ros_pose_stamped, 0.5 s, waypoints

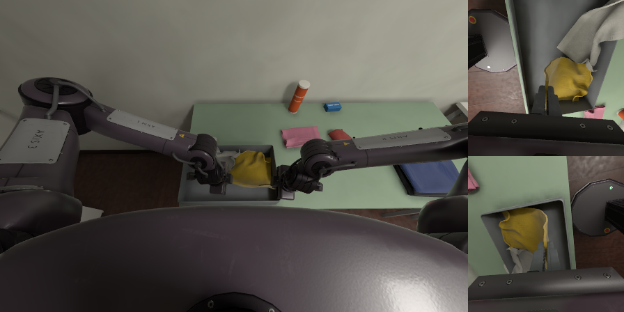R 308 -166 250, 22 8 -97, -97 10 -21, 4. L 326 35 236, 19 -16 -97, 97 -10 20, 3. Base. Head 0 62. Camera 120 -1 852, 47 0 -88, 0 -100 0
right_pose: {position: {x: 0.3077, y: -0.1655, z: 0.2501}, orientation: {x: -0.668, y: 0.735, z: -0.044, w: 0.107}}
right_gripper: {position: 0.0038}
left_pose: {position: {x: 0.3260, y: 0.0352, z: 0.2359}, orientation: {x: 0.740, y: 0.661, z: 0.017, w: 0.123}}
left_gripper: {position: 0.0028}
base: {forward: 0.0000, left: 0.0000, turn_left: 0.000}
head: {pan: 0.001, tilt: 1.082}

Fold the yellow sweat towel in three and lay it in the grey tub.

right_pose: {position: {x: 0.3076, y: -0.1654, z: 0.2504}, orientation: {x: -0.668, y: 0.735, z: -0.044, w: 0.108}}
right_gripper: {position: 0.0061}
left_pose: {position: {x: 0.3260, y: 0.0353, z: 0.2362}, orientation: {x: 0.741, y: 0.660, z: 0.017, w: 0.123}}
left_gripper: {position: 0.0000}
base: {forward: 0.0001, left: 0.0000, turn_left: 0.000}
